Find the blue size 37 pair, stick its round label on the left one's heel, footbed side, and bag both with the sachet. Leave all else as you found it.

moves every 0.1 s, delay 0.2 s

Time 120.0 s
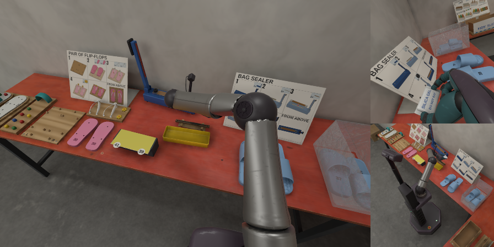C547 R536636408543557569585500447033t515514624i515580625m507545563r490543556l478542551e542572326 E514548

Rt500511499 E486499
E460497
E427494
E394491
E370488
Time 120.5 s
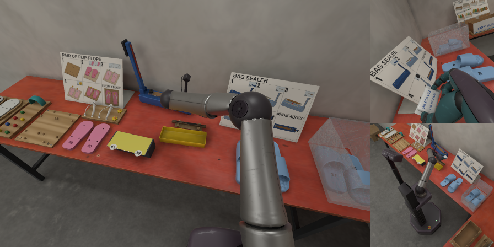C547 R520636410537557573589500455033t515514624i515580625m507545563r490543556l478542551e534572329 E509547

E357487
E357487
E370488
E396491
E430494
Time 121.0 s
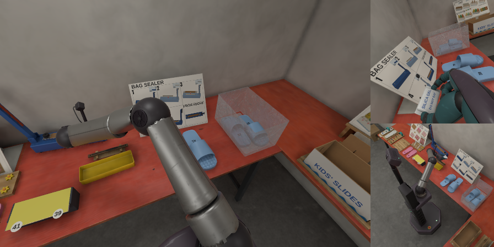C543 R402637381482557580598500522033t515514624i515580625m507545563r490543556l478542551e464573328 E469544

hold
hold
hold
hold
hold
